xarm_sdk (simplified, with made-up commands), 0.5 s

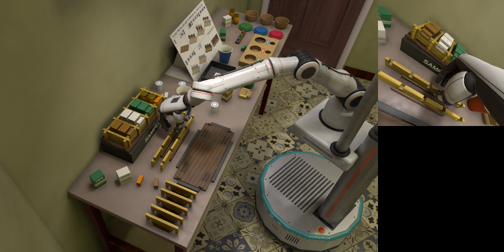R 496 698 74, 0 0 -100, 91 42 -1, 20, tips 21 46 177, 34 87 178, 9 87 178, -14 57 94, -30 56 85. Base. Camera -298 1282 1188, 50 -44 -75, -64 -77 1
arm.set_servo_cartesian([495.6, 698.4, 73.8, -179.7, 0.1, 115.0])
arm.set_gripper_position(123)
arm.move_thumb(21.1, 46.0, 176.9)
arm.move_index(34.0, 87.3, 178.0)
arm.move_middle(8.8, 86.8, 177.8)
arm.move_ring(-13.8, 56.8, 93.9)
arm.move_little(-30.4, 55.6, 84.8)
base.move(0.0, 0.0, 0.0)

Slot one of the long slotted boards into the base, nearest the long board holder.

arm.set_servo_cartesian([495.4, 698.5, 52.7, -179.8, 0.1, 115.0])
arm.set_gripper_position(126)
arm.move_thumb(20.9, 46.0, 177.0)
arm.move_middle(8.7, 86.9, 177.8)
arm.move_little(-30.2, 55.7, 85.0)
